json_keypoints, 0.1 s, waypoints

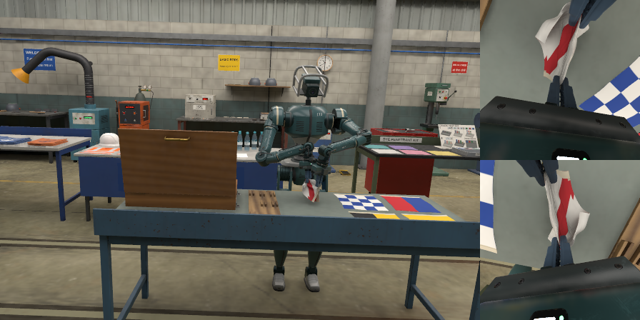R 361 -31 108, 13 3 -99, 43 -90 3, 4. L 457 9 111, -11 -9 -99, -42 91 -4, 4. Base. Camera 2491 -476 663, -98 1 -20, 0 100 3
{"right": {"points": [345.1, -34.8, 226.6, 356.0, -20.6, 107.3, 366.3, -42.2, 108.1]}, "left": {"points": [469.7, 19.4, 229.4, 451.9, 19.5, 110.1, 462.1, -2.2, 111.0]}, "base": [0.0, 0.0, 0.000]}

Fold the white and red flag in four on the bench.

{"right": {"points": [358.0, -46.0, 226.6, 367.6, -33.0, 107.3, 380.3, -48.5, 108.3]}, "left": {"points": [465.0, 35.6, 229.4, 450.6, 27.6, 110.1, 463.3, 12.1, 111.3]}, "base": [0.0, 0.2, 0.000]}
